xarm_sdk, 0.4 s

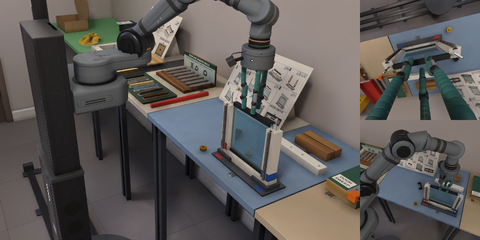R 460 -365 251, 0 1 -100, -51 86 1, 38. Base. Camera -292 -1225 769, 44 78 -45, 87 -49 1
arm.set_servo_cartesian([460.4, -365.0, 250.5, 179.6, -0.1, -149.2])
arm.set_gripper_position(249)
base.move(0.0, 0.0, 0.0)

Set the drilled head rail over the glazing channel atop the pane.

arm.set_servo_cartesian([460.2, -364.8, 295.2, 179.5, 0.0, -149.3])
